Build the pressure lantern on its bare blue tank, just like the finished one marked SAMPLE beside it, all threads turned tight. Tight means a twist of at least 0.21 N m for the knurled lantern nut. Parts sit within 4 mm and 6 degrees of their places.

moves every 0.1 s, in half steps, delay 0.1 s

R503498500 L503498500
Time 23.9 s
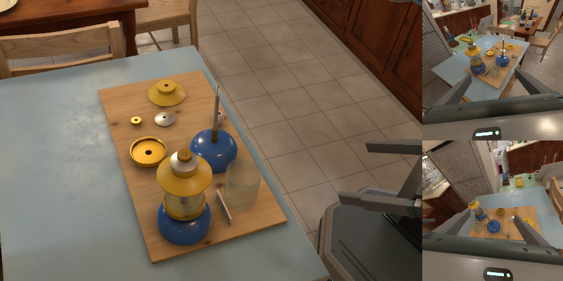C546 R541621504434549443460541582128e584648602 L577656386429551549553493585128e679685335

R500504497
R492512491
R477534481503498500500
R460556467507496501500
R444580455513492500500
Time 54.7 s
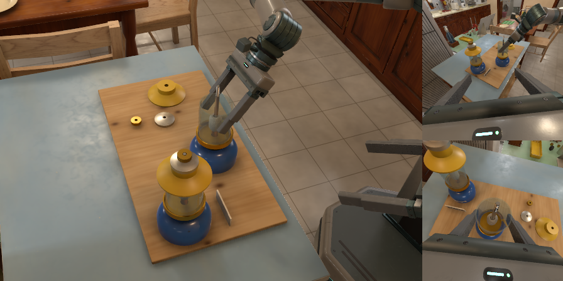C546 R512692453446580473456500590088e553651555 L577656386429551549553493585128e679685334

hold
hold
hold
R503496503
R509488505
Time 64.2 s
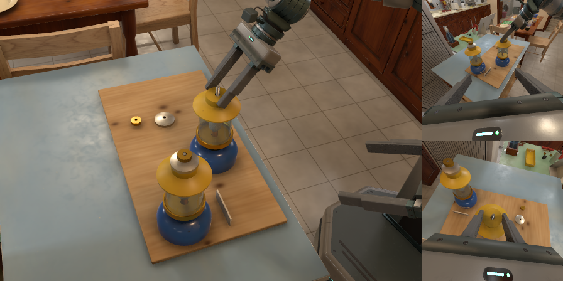C546 R513674453444579473456500590054e551642554 L577656386429551549553493585128e679685334

R503498500
hold
hold
R503498500500500500521
hold
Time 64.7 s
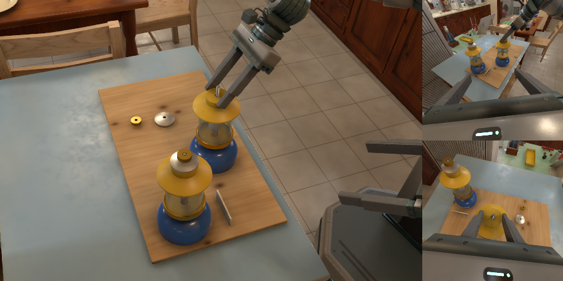C546 R513674453444579473456500590071e551643554 L577656386429551549553493585128e679685334

hold
hold
R506494502
R513484506
R524468512
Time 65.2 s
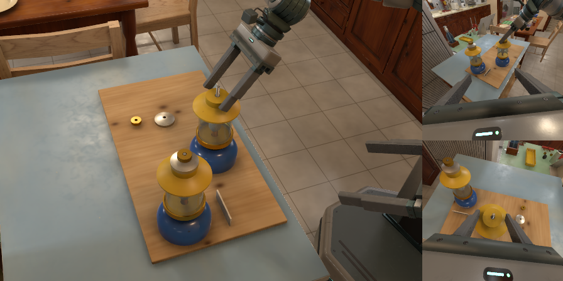C546 R513674453444579473456500590075e551642554 L577656386429551549553493585128e679685334

R536452517
R537450521
R532458524
R521474541500504500500
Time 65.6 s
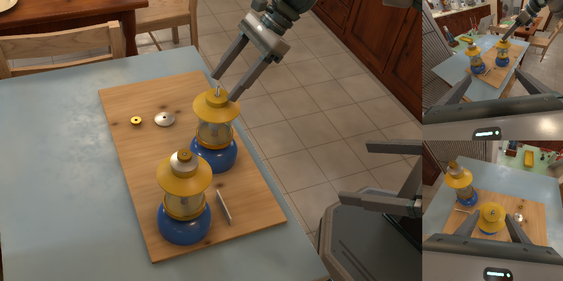C546 R518667456444578473456500590075e552639555 L577656386429551549553493585128e679685334

R507490566500508500500
R491508592500510500500
R474524612500514500500
R459542614500514500500e548508598
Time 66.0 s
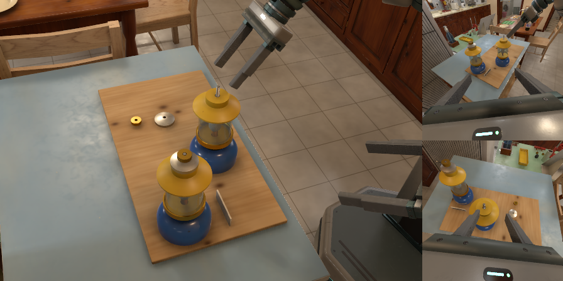C546 R518667469443578476461500592075e556639567 L577656386429551549553493585128e679685334

R444558610500516500500e549510588
R436578592500516500500e543518573
R429592569500516503500e529526543
R429606547500514503500e517536520
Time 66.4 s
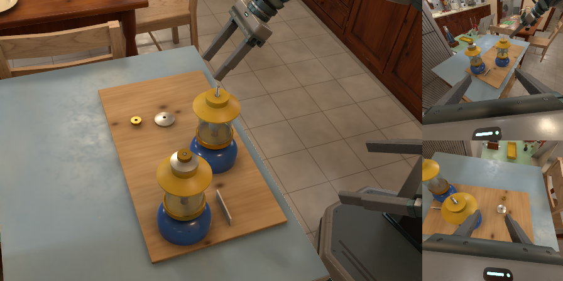C546 R508679485441578481469500595075e563641580 L577656386429551549553493585128e679685334

R429614529500514503500e504540498
R431618517502514501500e496546483
R431620510500514500500e491546474
R434616504499512502500
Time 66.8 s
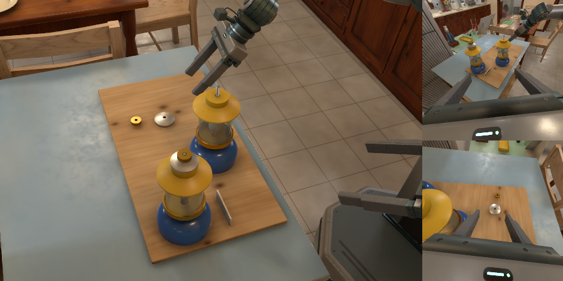C546 R496698489440578486477500597075e564648579 L577656386429551549553493585128e679685334

R436608501
R446590499500506503500
R461564496
R475538495
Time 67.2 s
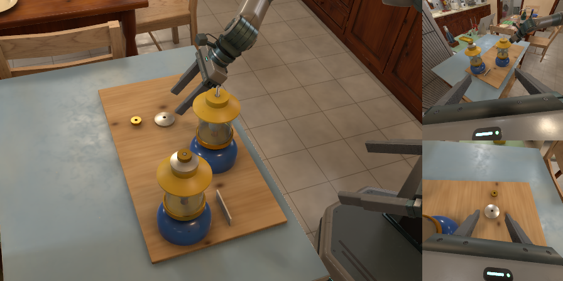C546 R486714489439578488481500598075e563654575 L577656386429551549553493585128e679685334

hold
hold
hold
hold
hold
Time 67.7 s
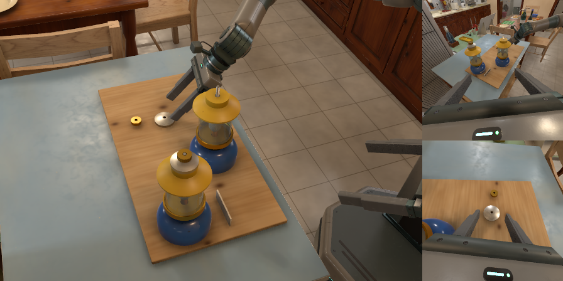C546 R484716489438578488481500598075e562656574 L577656386429551549553493585128e679685334

hold
hold
R501496498
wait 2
R495506496
R488516495
R475534492
R468542491
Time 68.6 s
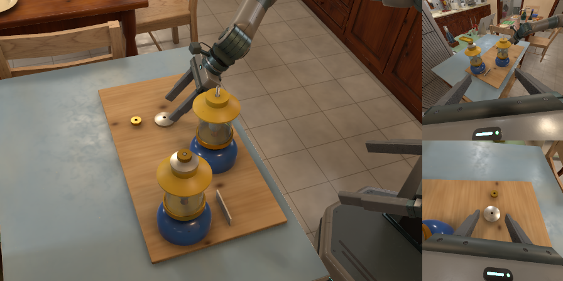C546 R483718488438578488481500598075e562657572 L577656386429551549553493585128e679685334

R470540493
R478530495
R488516495
R496506499
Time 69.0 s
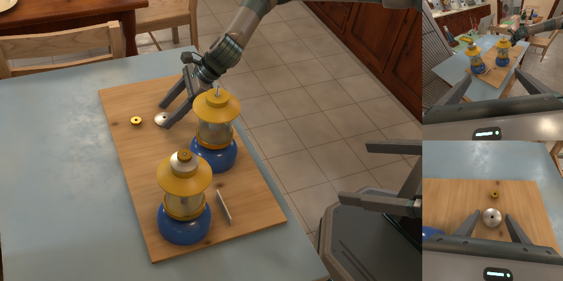C546 R478724487438578488481500598075e561660569 L577656386429551549553493585128e679685334

hold
R503498500500500500475
hold
hold
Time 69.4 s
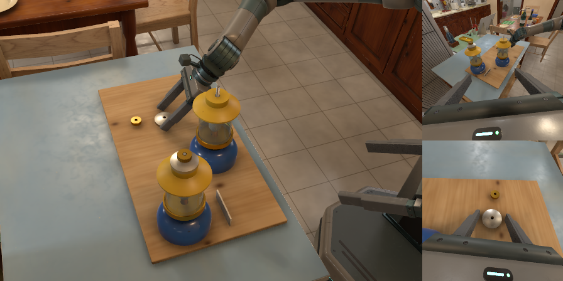C546 R477725487438578488481500598057e561660568 L577656386429551549553493585128e679685334

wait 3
R503486500
R503474500
R505454497e494478500
R511434496500498500500
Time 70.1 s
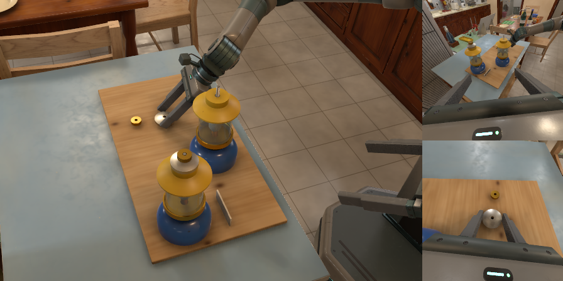C546 R477723487438578488481500598057e561659569 L577656386429551549553493585128e679685334

R522408490500494500500
R531388482500492500500
R540374474500490500500
R547368466500488500500
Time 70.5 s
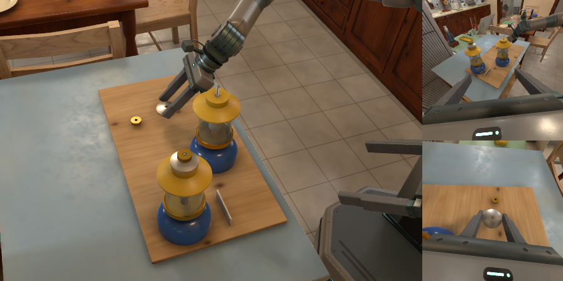C546 R480709485439578486478500598057e560652571 L577656386429551549553493585128e679685334

R550368459500488500500
R553372453500486500500e484456484
R555374447500486500500e481454476
R558376444500486500500
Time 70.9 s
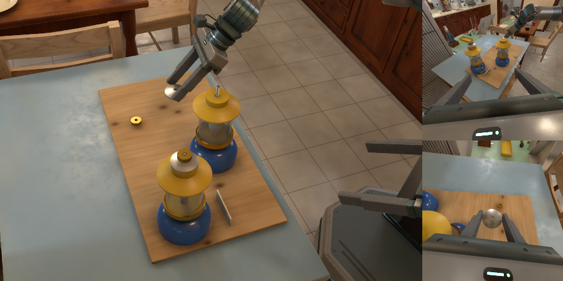C546 R489686477440578481470500595057e558645569 L577656386429551549553493585128e679685334

R560376441500486500500
R561380439500486500500
R568390434500486500500
R572406430500486500500
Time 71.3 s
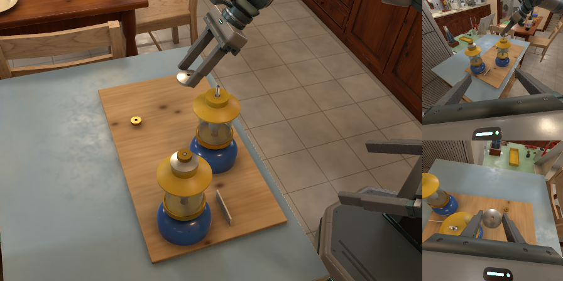C546 R497669469441578477464500593057e554639563 L577656386429551549553493585128e679685334

R576434425500486500500
R572464427500488500500
R559490442
R543506461e490496463
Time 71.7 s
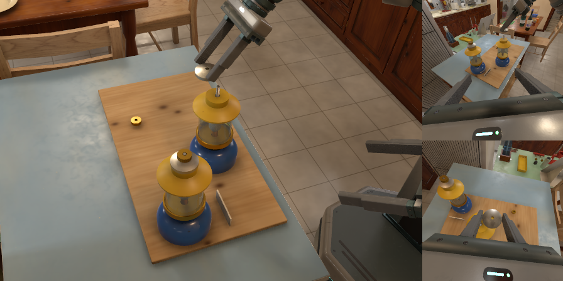C546 R509659457443578473457500590057e551636554 L577656386429551549553493585128e679685334

R526508478
hold
hold
hold
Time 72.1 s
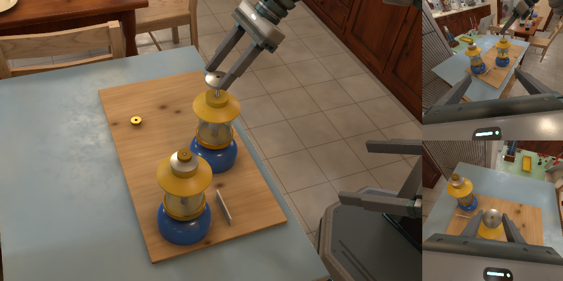C546 R513660453443578473456500590057e550635552 L577656386429551549553493585128e679685335

hold
R503504500
R503512500
R503518500
R502520501
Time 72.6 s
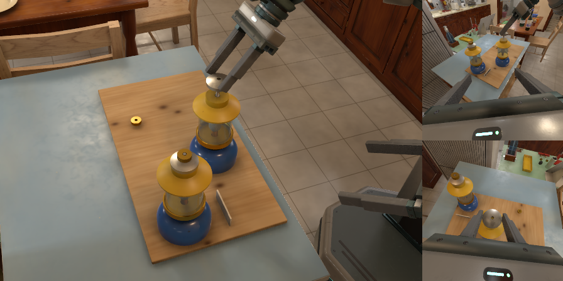C546 R513662453444578472456500590057e550636552 L577656386429551549553493585128e679685335

R502520501
R502524501
R504526501
R504528501
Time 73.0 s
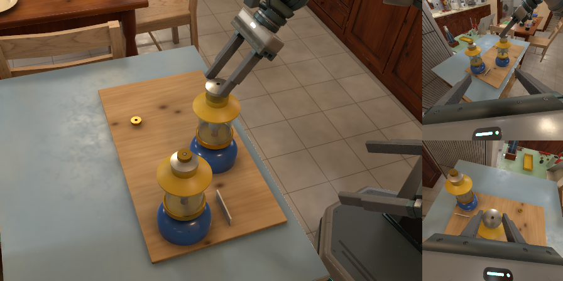C546 R513666453444578472456500590057e551638553 L577656386429551549553493585128e679685335

R502524501
R502520501
R502512501
R503506500
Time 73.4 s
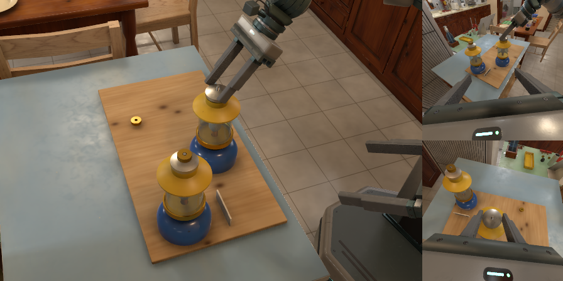C546 R513670453444578472456500590057e551640553 L577656386429551549553493585128e679685335

hold
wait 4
R504500501
hold
hold
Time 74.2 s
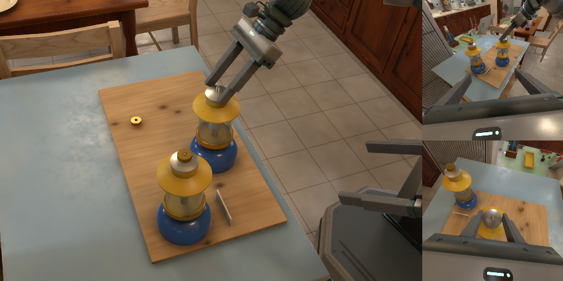C546 R513670453443578472456500590057e551640553 L577656386429551549553493585128e679685335

hold
R502500501
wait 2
R502500501500500500519
hold
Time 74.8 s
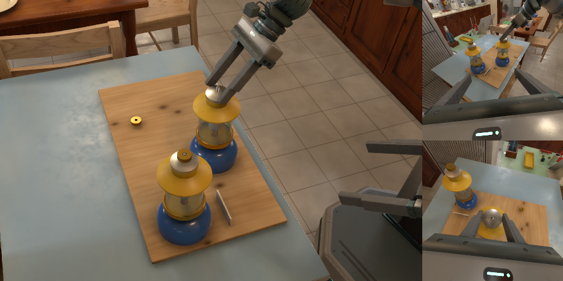C546 R513671453443578472456500590076e551641554 L577656386429551549553493585128e679685335

hold
hold
R506492502
R512484505
R522470511
